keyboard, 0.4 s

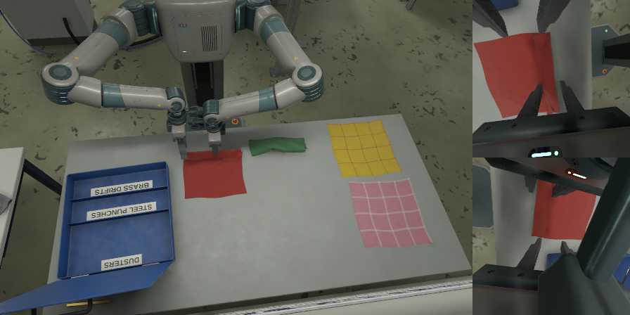R -178 1064 567, 3 97 -26, 11 -26 -96, 51. L -53 1103 608, 0 100 0, -11 0 99, 47. Base. Camera 2045, 3 89 45, 100 -4 0

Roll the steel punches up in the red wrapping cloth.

L> d1 f22 s1 k6 l1
